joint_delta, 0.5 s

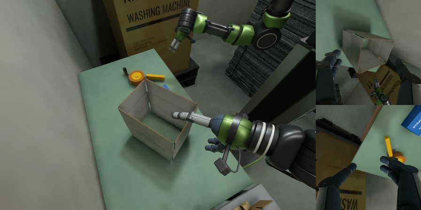R joints 34 -9 113 -45 -96 -71, 341 -503 1013, 23 -30 -93, 80 60 0, 55, tips 0 -37 145, 12 35 147, -12 35 146. L joints 0 5 115 60 -67 134, 573 62 1180, 31 -53 -79, 51 -61 61, 126, tips 0 72 146, 12 -71 147, -12 -71 147. Torso joints 808. Base. Camera 710 173 1553, -18 -52 -84, -92 39 -5

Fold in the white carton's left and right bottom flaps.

R499498502499499500501t500500500i500501500m500501500 L502498502502499499499t500499500i500501501m500500500 B504516479
